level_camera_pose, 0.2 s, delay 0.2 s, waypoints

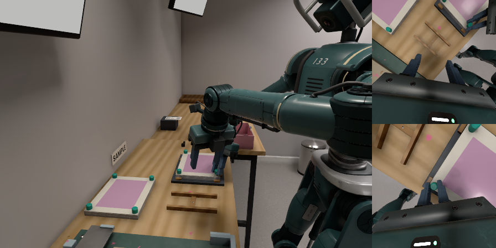R 117 432 837, -24 95 -18, -61 0 79, 17. L 54 300 635, -12 94 32, 93 -1 36, 62. Base. Camera 482, 0 28 96, 100 0 0
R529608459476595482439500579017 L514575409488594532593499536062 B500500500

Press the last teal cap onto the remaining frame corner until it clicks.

R529609459476595482439500579030
